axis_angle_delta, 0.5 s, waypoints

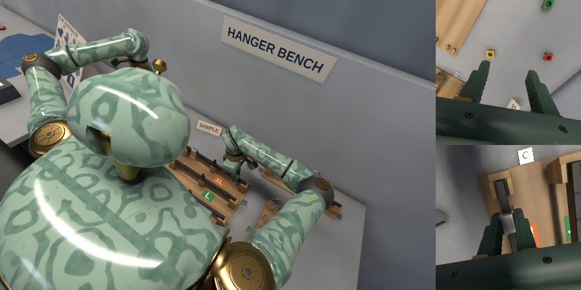R 443 -100 65, 0 -25 -97, -100 0 0, 17. L 461 398 212, 0 0 -100, 91 40 0, 50. Base. Camera 1 -184 751, 59 26 -76, 54 -83 14

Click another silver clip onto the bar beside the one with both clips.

right position: -0.1 0.0 0.3; gripper: 3.6
left position: 0.2 0.0 0.0; rotation: -0.11 0.99 0.10 0.1
base: 0.0 0.0 0.0
